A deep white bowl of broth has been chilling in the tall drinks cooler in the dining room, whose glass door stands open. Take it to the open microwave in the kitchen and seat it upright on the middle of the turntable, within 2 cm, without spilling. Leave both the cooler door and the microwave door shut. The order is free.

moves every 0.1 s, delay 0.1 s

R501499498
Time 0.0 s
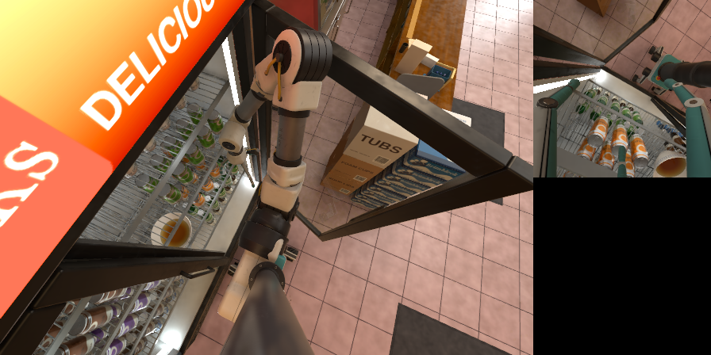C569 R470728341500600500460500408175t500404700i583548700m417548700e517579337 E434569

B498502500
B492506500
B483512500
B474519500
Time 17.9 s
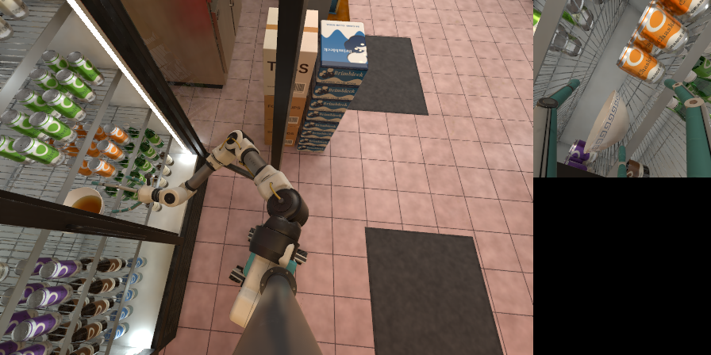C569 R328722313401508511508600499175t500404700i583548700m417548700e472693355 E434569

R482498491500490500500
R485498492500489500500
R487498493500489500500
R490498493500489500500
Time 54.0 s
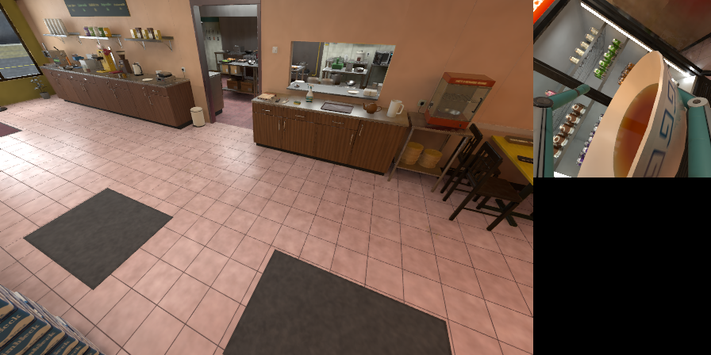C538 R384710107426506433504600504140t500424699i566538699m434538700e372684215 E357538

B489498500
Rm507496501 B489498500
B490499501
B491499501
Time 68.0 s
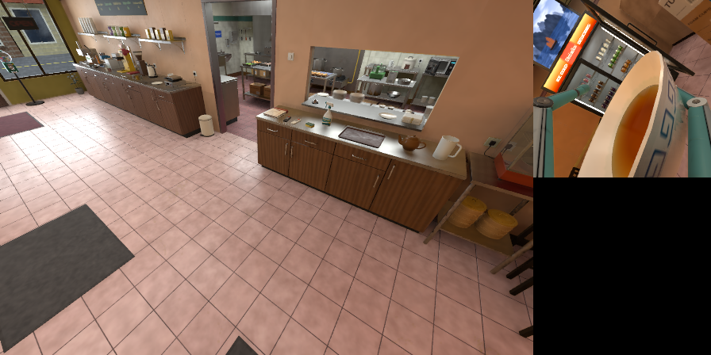C538 R385710106426506433504600504139t500424699i566538700m434538699e374685212 E357538

B496499501
Ri494496501 B496500500
B496500500
B496500501
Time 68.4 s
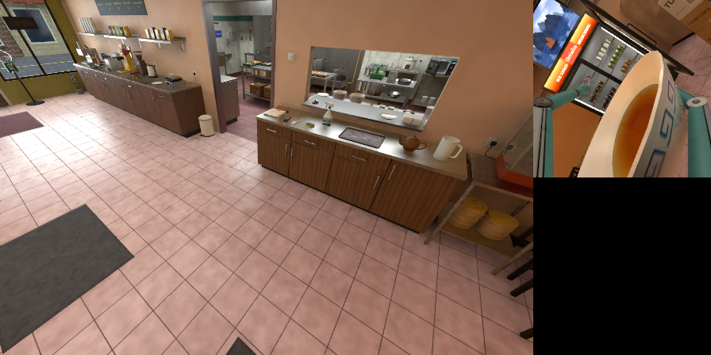C538 R385710106426506433504600504139t500424699i566538700m434538700e374685212 E357538

Ri495497501 B497500501
B497500500
B497500500
B497499500
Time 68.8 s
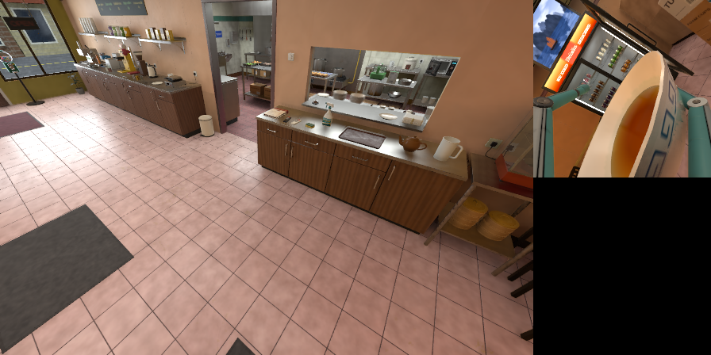C538 R385710106426506433504600504139t500424699i566538699m434538700e374685213 E357538

hold
B498500501
Rm507496501
B499500500
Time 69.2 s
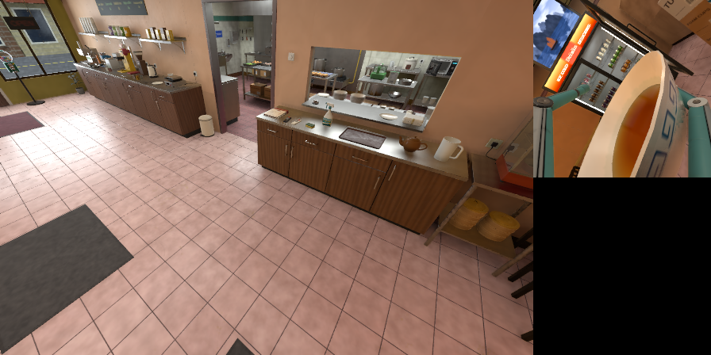C538 R385710106426506433504600504139t500424699i566538699m434538700e374685213 E357538

B499500500
Rm506496501
hold
hold
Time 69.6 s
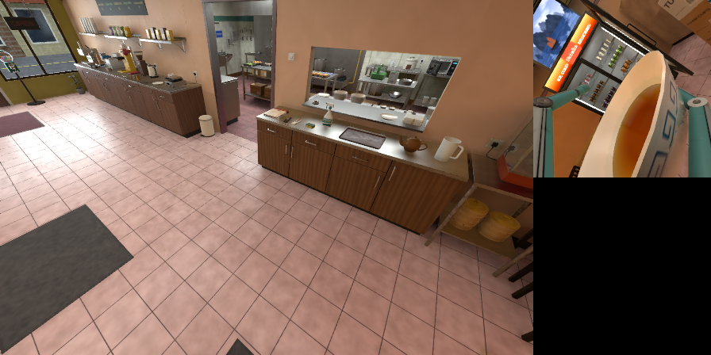C538 R385710106426506433504600504139t500424699i566538699m434538699e374685212 E357538

hold
R502500501500500500500i495496501 E504500
E517500
E537500
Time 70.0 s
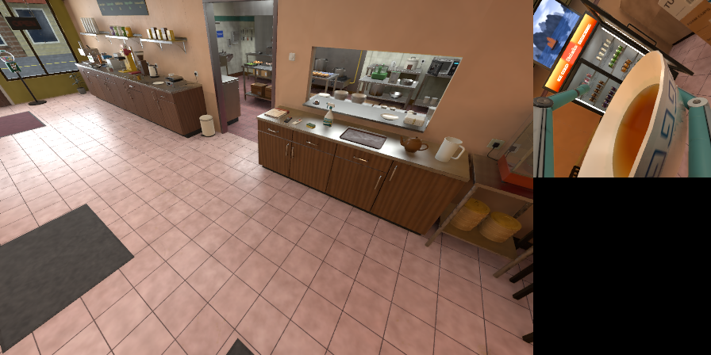C538 R384710107425506434504600504139t500424699i566538699m434538699e374685214 E357538

E562499
E588499
E612498
E633498
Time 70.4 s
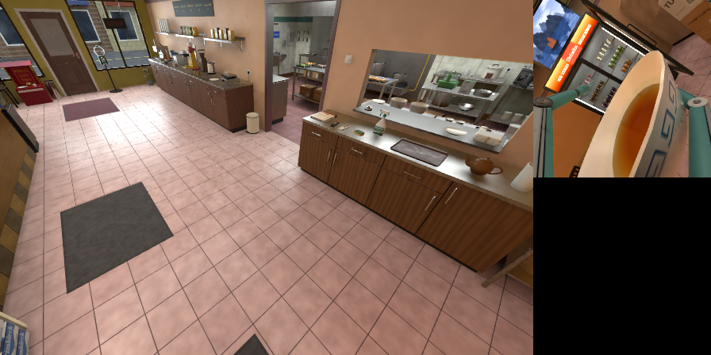C538 R355711143410506457505600502139t500424699i566538699m434538699e375685248 E373538

E650498
E664498
R501499499 E674498
E680497
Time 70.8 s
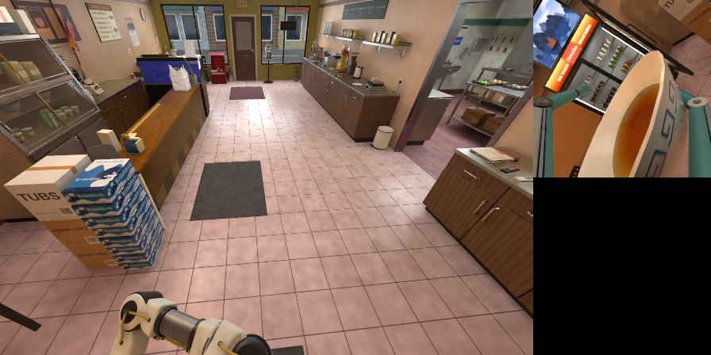C538 R334711248402506520505600499139t500424699i566538699m434538699e413685320 E411537

Ri494495501 E680497
Rm505495501 E676498
E668498
E655498
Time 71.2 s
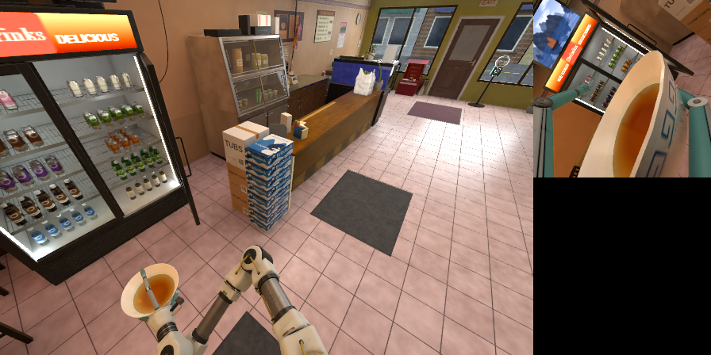C537 R396711358444506583503600495139t500424699i566538699m434538699e503685354 E455537

E638498
Ri495496502 E618498
Rm506496502 E595499
E569499
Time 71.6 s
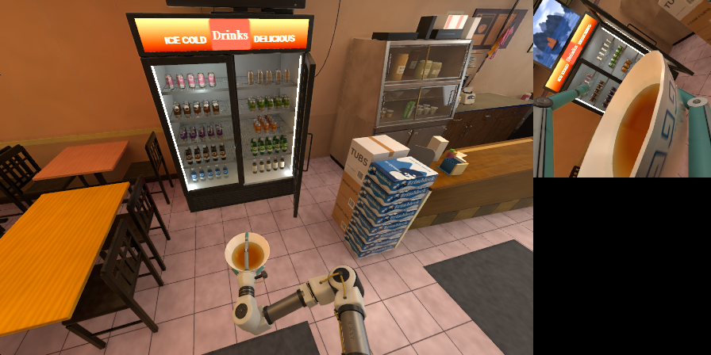C537 R486711393500506600500600494139t500424699i566538700m434538699e573685330 E489536

Ri495496501 E542500
Rm506496501
hold
hold
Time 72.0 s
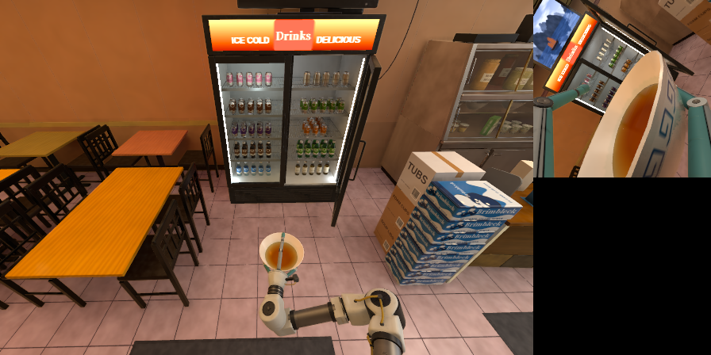C536 R518711393519506598499600495140t500424699i566538700m434538700e591685315 E500536

Rm506496501
hold
Ri494497501
hold
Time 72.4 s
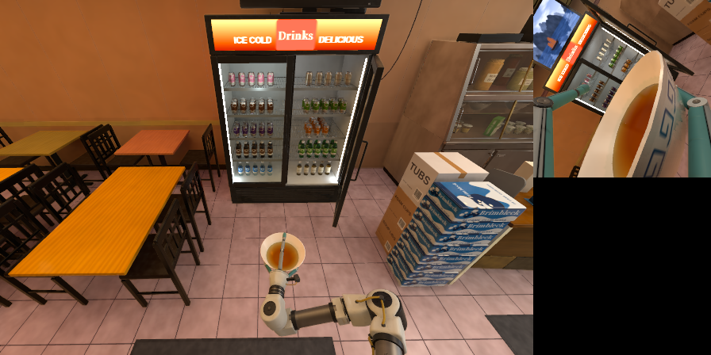C537 R519711393519506598499600495139t500424699i566538700m434538700e591685314 E500536

hold
B500498499
B499496498
Ri495496501 B499494497
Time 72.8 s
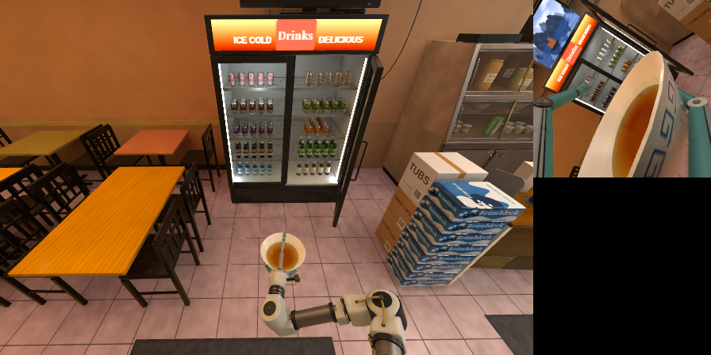C537 R519711393519506598499600495140t500424699i566539699m434538700e592685314 E500536

B499493496
B499492495
Ri495495501 B499491494
B499491494
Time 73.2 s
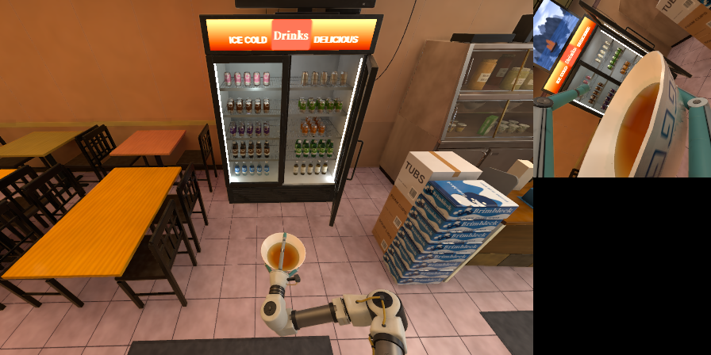C537 R519711393519506598499600495140t500424699i566539699m434538700e591685314 E500536

B499491494
Rm506495501 B499490494
B499490494
B499490494
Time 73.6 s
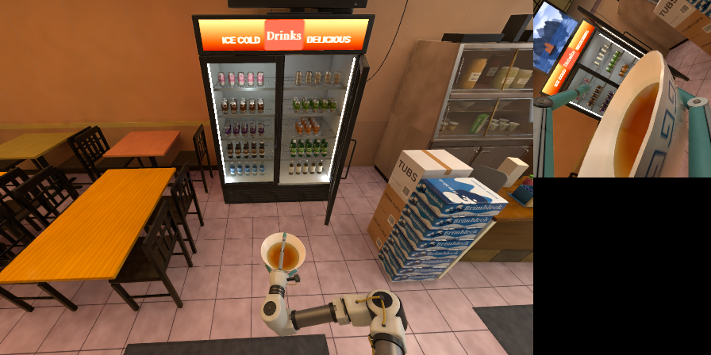C537 R519711393519506598499600495139t500424699i566538699m434538699e591685314 E500536

B499491494
B499492495
Ri494497501 B499493496
B499494496
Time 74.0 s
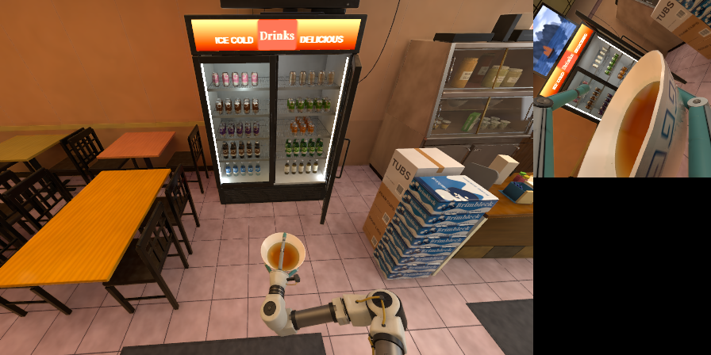C537 R518711393519506598499600495139t500424699i566538699m434538699e591685314 E500536

B499495497
Rm506496501
hold
B500499499
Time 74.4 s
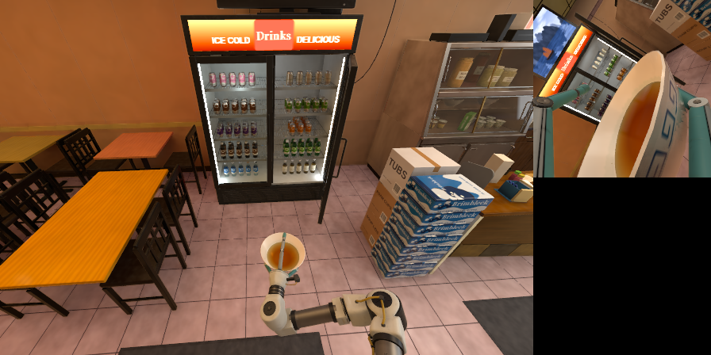C536 R518711393519506598499600495139t500424699i566538699m434538699e590685314 E500536

Ri495496502 B500498498
B500496497
Rm506496501 B499494497
Ri494495501 B499493496
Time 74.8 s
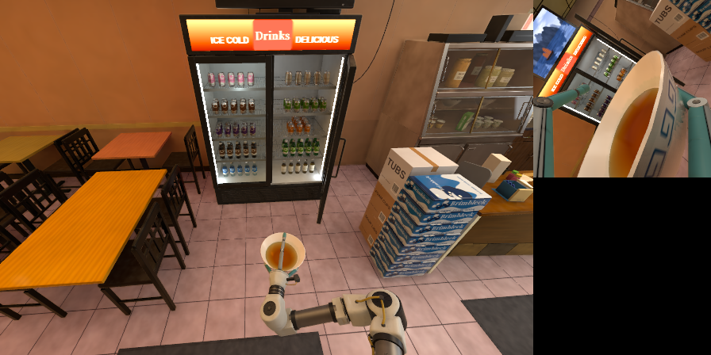C537 R519711393519506598499600495140t500424699i566539700m434538699e592685314 E500536

B499492495
B499491495
B499490495
B499490494
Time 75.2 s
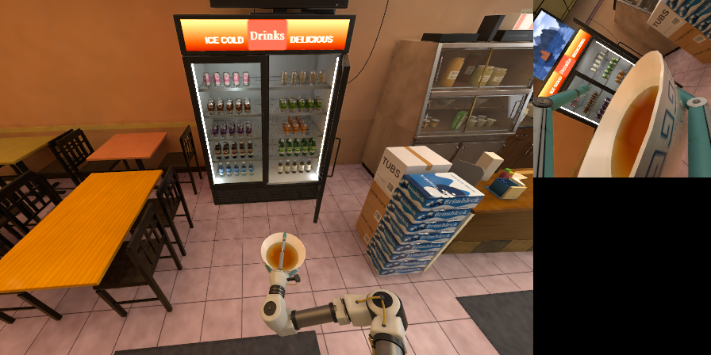C537 R519711393519506598499600495139t500424699i566538700m434538699e591685314 E500536

B498490493
B498490493
Ri495497501 B499491494
B499491495
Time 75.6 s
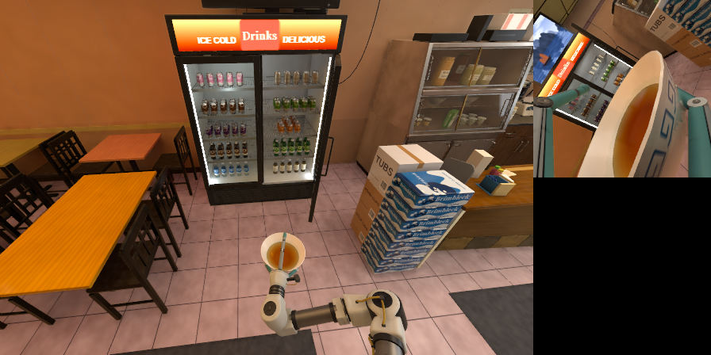C536 R519711393519506598499600495139t500424699i566538700m434538699e591685315 E500536

B499492495
B499493496
B500494496
B500496497
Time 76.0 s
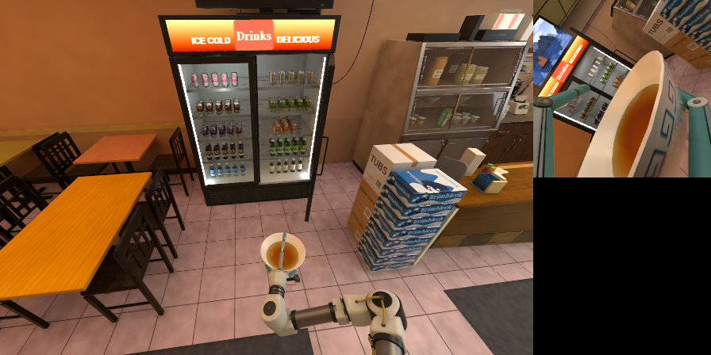C536 R518711393519506598499600495139t500424699i566538699m434538699e591685315 E500536

B500497498
hold
hold
B499498499
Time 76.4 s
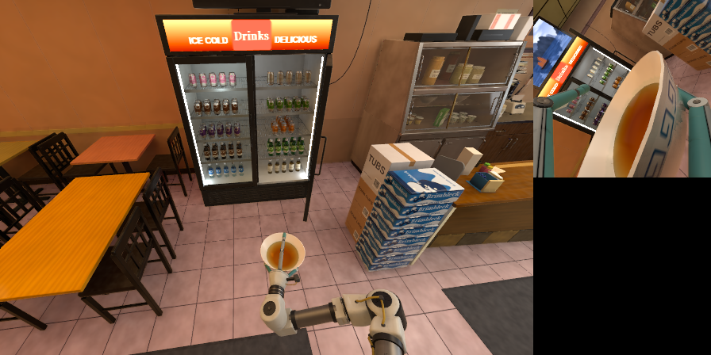C536 R518711393519506598499600495139t500424699i566538699m434538699e591685314 E500536

Rm505496502 B499496498
B499494497
B499493496
B499492495
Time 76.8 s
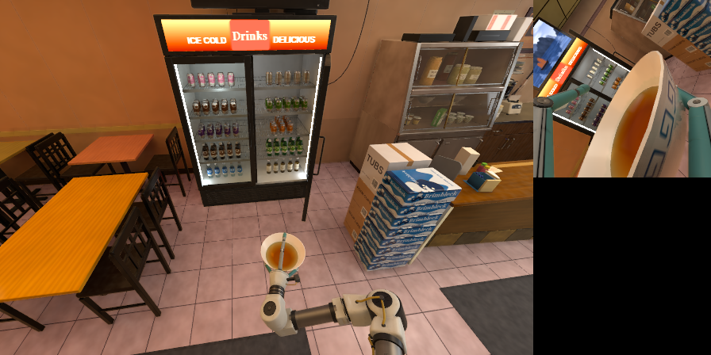C537 R519711393519506598499600495140t500424699i566538699m433539700e592685314 E500536

B499491494
Ri495496501m507495501 B499490494
B499490494
B499490494
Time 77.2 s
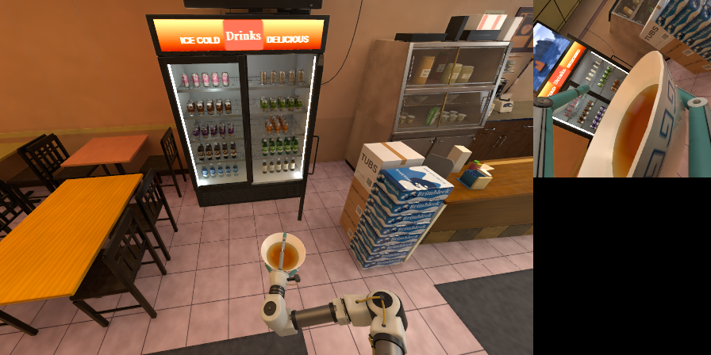C537 R519711393519506598499600495140t500424699i566538699m434538700e591685314 E500536

B499490494
B499491494
B499491494
B499492495
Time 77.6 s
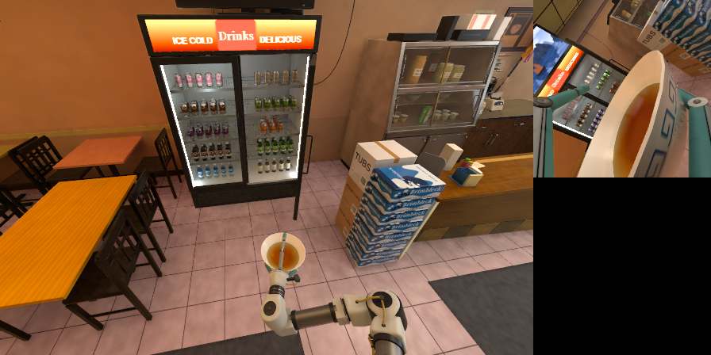C537 R519711393519506598499600495139t500424699i566538699m434538700e591685314 E500536

B499493496
Ri494495502 B499495496
B499496497
Rm505495501
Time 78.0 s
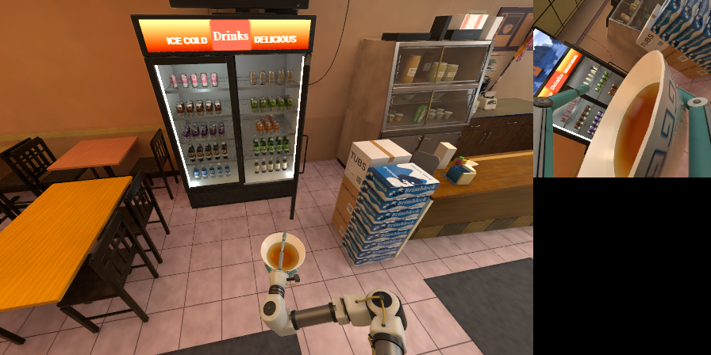C537 R518711393519506598499600495139t500424699i566538699m434538700e590685314 E500536

B500499500
Ri494496501 B500499499
Rm506496501 B500497498
B500496498
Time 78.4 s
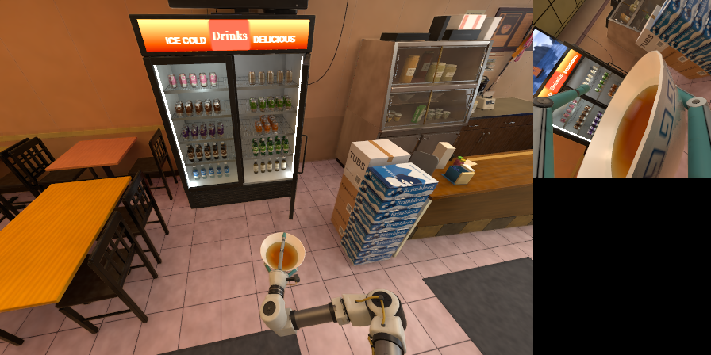C537 R518711393519506598499600495139t500424699i566538700m434537700e591685314 E500536

B499494497
Rm506496501 B499493496
B499491495
B499491494
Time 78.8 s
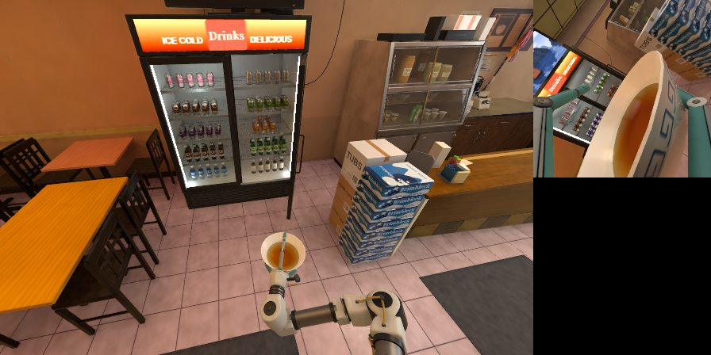C536 R519711393519506598499600495139t500424699i566538700m434538699e591685314 E500536

Ri495497501 B499490494
Rm506496501 B499490494
B498490494
B498491494
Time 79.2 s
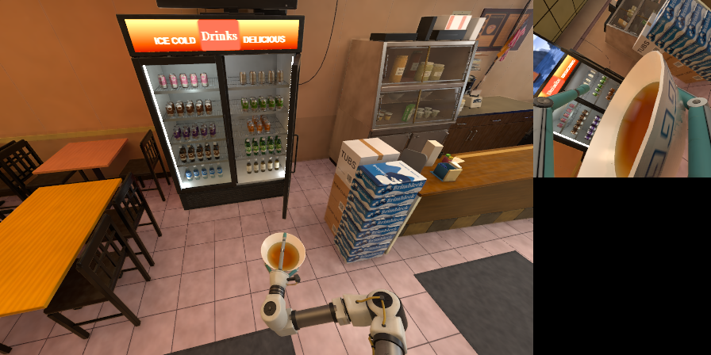C537 R519711393519506598499600495139t500424699i566538700m434538699e591685314 E500536

B499491494
Rm506496501 B499491494
B499492495
B499493496
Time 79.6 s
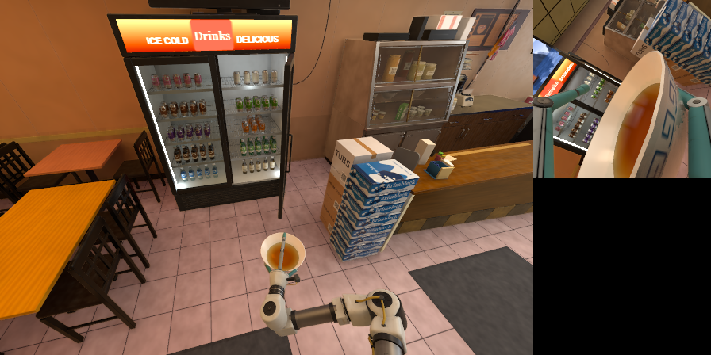C537 R519711393519506598499600494139t500424699i566538699m434538699e591685314 E500536

B499494497
Rm506496501 B500496497
hold
Ri495496501 B500499500
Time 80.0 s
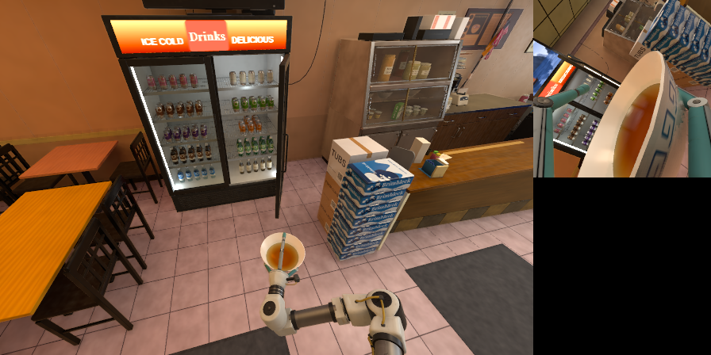C536 R517711393519505598499600495139t500424699i566538699m434538699e589685315 E500536

B500499500
B500498499
B500496497
B500494496
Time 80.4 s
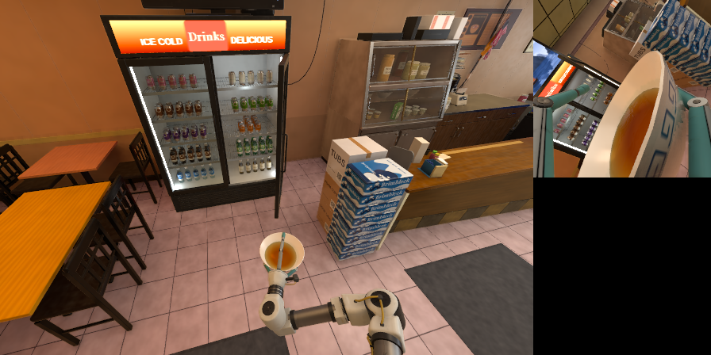C536 R517711393519506598499600495139t500424699i566538699m434538699e589685315 E500536

Rm506496502 B500492496
B499491495
B499491495
B499491494
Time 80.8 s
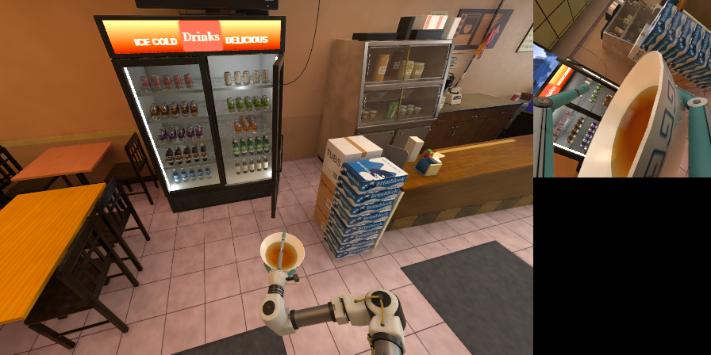C536 R517711394519506598499600495140t500424699i566538699m434539700e588685316 E500536

Rm506495501 B499490494
B499490494
B499490494
Rm506495501 B498491494
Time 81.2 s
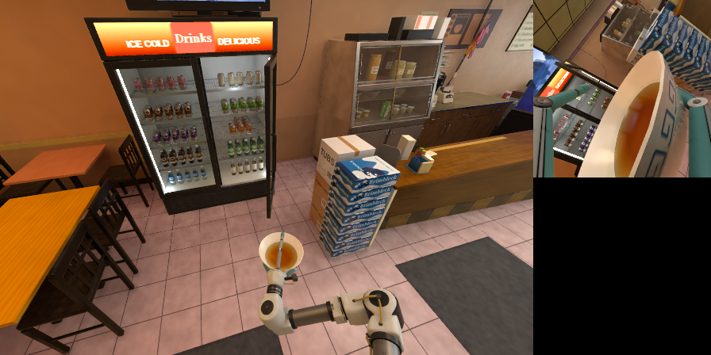C536 R515710395519505598499600495139t500424699i566538699m434538700e585685318 E500536

B498491494
B498491495
Rm505495501 B499492496
B499494496
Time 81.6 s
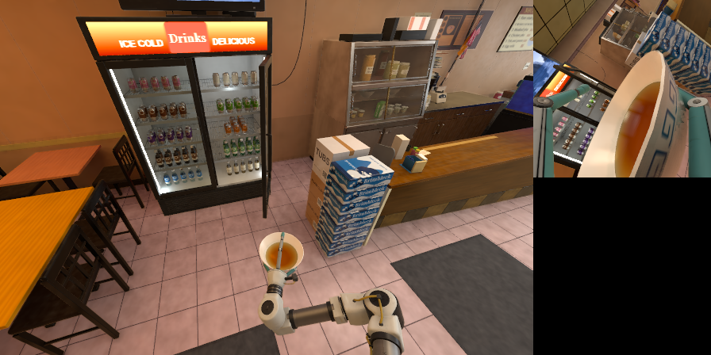C536 R516711395519505598499600495139t500424699i566538699m434538699e586685318 E500536

Rm505496501
B499499499
hold
B500499499
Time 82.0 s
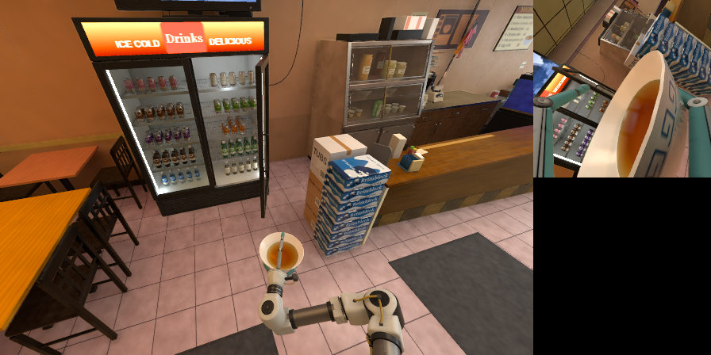C536 R515711395519505598499600495139t500424699i566538699m434537699e586685317 E500536

B500497498
B500495497
B499494496
Rm505497501 B499493496
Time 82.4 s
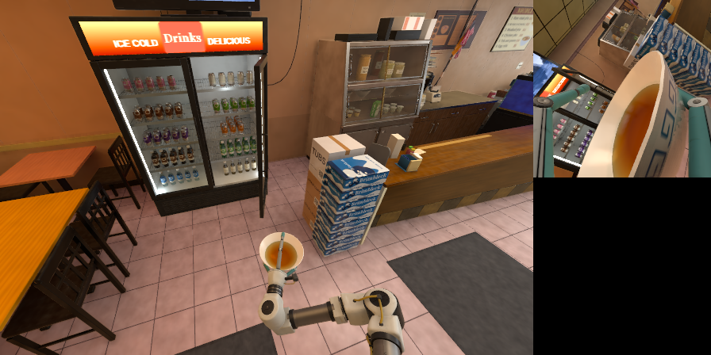C536 R516711394519505598499600495139t500424699i566538699m434538699e587685317 E500536

B499492495
B499492495
B498492494
B498491493
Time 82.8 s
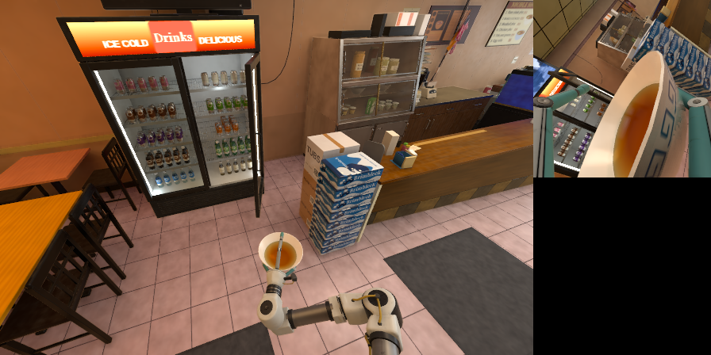C537 R512711393519506598498600494140t500424699i566538699m434539699e580685315 E500536

B499490493
B499489494
B499488495
Ri495496501m505495501 B499489495
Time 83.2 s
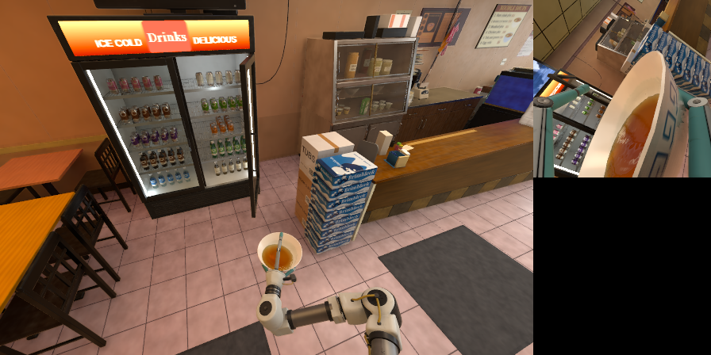C537 R513711393519506598499600494139t500424699i566538699m434539699e583685316 E500536

B499491495
B499494496
B500496497
B500497498
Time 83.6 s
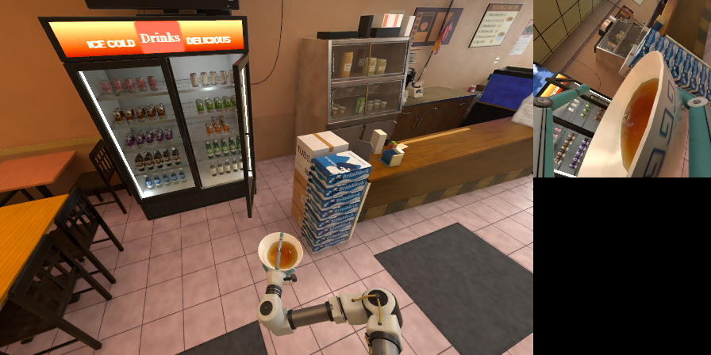C537 R513711393519506598499600495139t500424699i566538699m434538699e582685316 E500536

hold
Rm506496502 B500499499
Ri495496502 B500499499
B499497498
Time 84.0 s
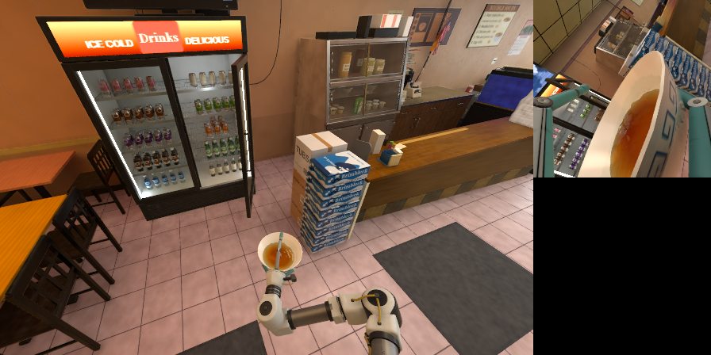C536 R513710393519505598499600495139t500424699i566538699m434538699e583685316 E500536

B499495497
B499493496
Ri494495501 B499492496
B499492495
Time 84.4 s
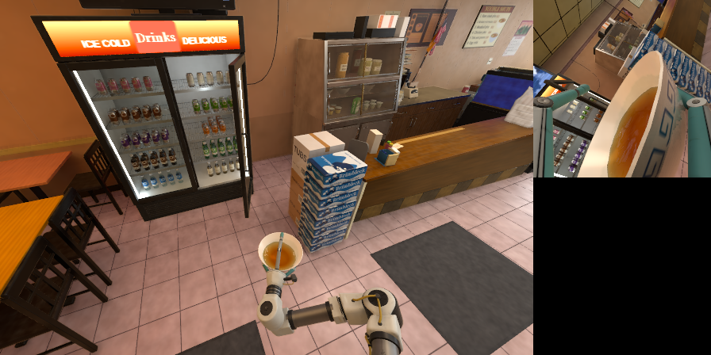C537 R514711393519506598499600495140t500424699i566538700m434538700e583685316 E500536

Rm506495501 B499491494
B499491494
B499490494
B499490494
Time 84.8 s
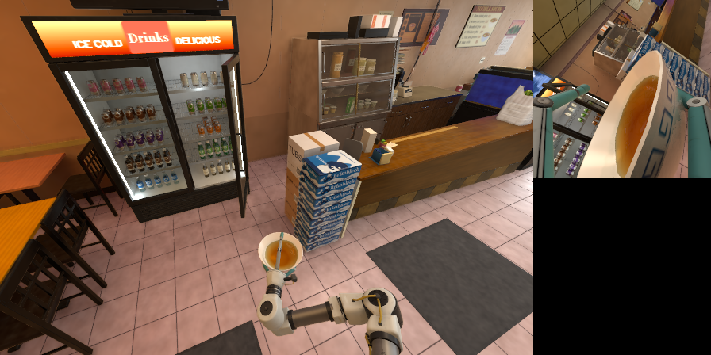C537 R514711393519506598499600495139t500424699i566537700m434538700e583685316 E500536

Ri494497501 B499490494
B499491494
B499491494
Rm506496501 B499492495
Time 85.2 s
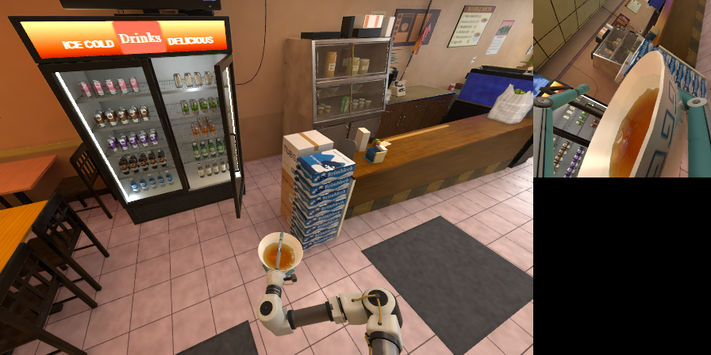C537 R513711393519506598499600495139t500424699i566538700m434538700e582685316 E500536

Ri495496501 B499494496
B499495497
hold
B500498499
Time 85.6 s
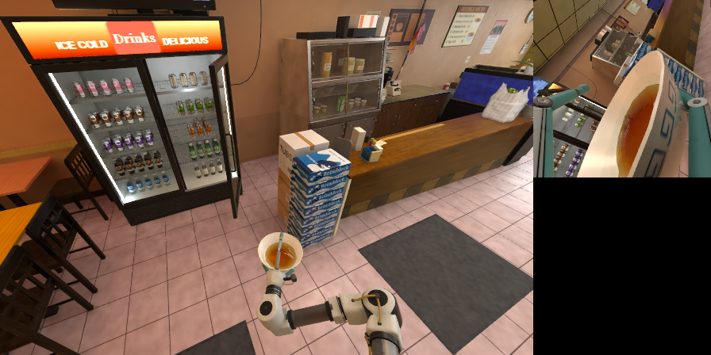C537 R513711393519506598499600495139t500424699i566538699m434538700e582685316 E500536

Rm506496500
B500498499
B499497498
B499495497
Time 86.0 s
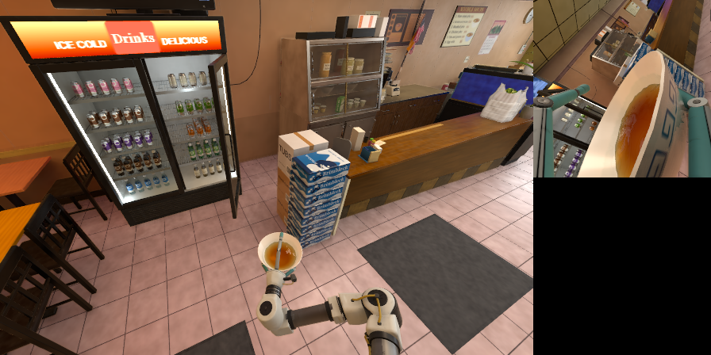C537 R513711393519506598499600495139t500424699i566538699m434538699e583685316 E500536

Rm506496502 B499494496
B499492496
Rm506496502 B499491495
B499491494
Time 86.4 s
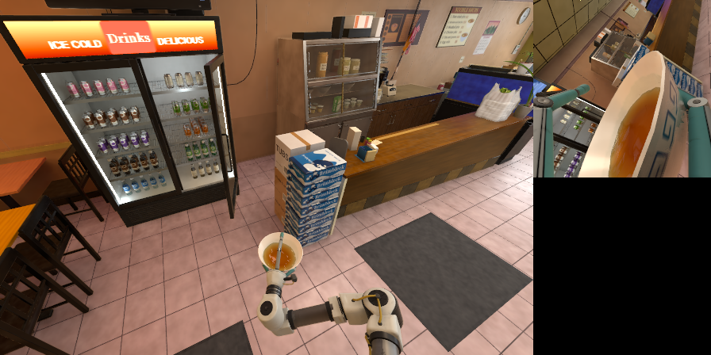C537 R514711393519506598499600495139t500424699i566538699m434539699e583685316 E500536

B499491494
B499490494
B499490494
B499490494
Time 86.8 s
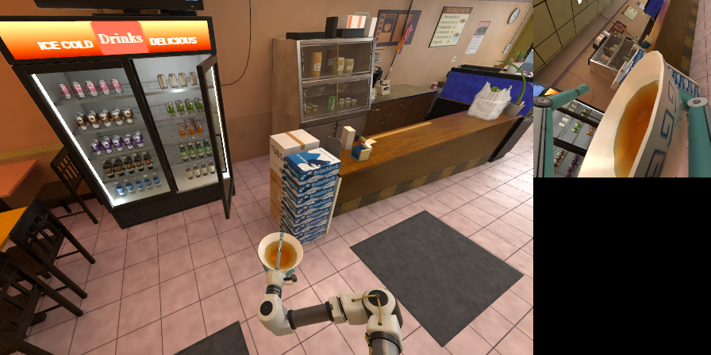C537 R514711393519506598499600495139t500424699i566538699m434539699e583685316 E500536

B499490494
Ri496496501m506495502 B499491495
B499493495
B499494496
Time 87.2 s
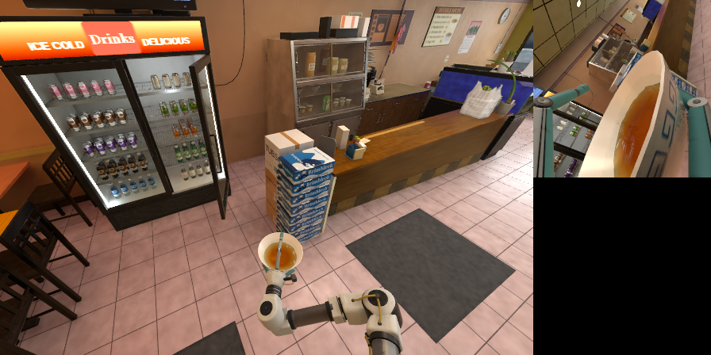C537 R513711393519506598499600495139t500424699i566538699m434538700e582685316 E500536

B499495497
hold
Ri495496501m506495501 B500499499
hold
